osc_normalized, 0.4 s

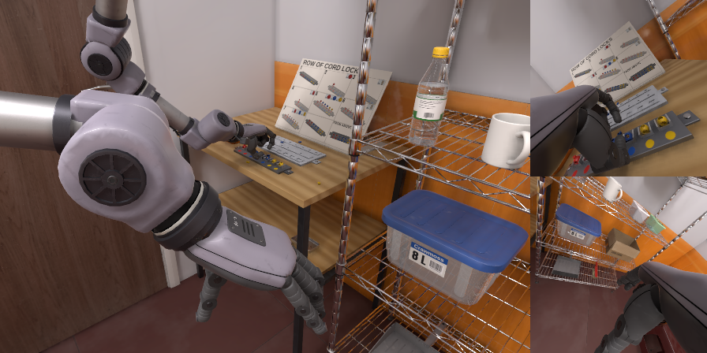R 167 -271 969, 0 0 -100, 100 0 0, 96, tips 15 -12 123, 26 105 124, 5 106 125, -16 106 122, -40 102 103. L 305 461 839, 37 22 -90, -70 -58 -43, 10, tips 15 -29 108, 22 -64 110, 5 -44 74, -11 -40 66, -27 -38 59. Base. Camera 131 -546 1273, 15 88 -45, 98 -17 -1

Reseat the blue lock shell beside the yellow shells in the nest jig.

[0.000, 0.000, 0.000, 0.000, 0.000, 0.000, -1.00, 0.000, 0.000, 0.000, 0.000, 0.000, 0.000, 0.000, 0.000, 0.000, 0.000, 0.000, 0.000, 0.000, 0.000, 0.000, -0.001, -0.008, -0.029, 0.014, -0.027, -0.005, 0.79, 0.000, 0.000, 0.000, 0.000, 0.000, 0.000, 0.000, 0.000, 0.000, 0.000, 0.000, 0.000, 0.000, 0.000, 0.000, 0.000, 0.000, 0.000]
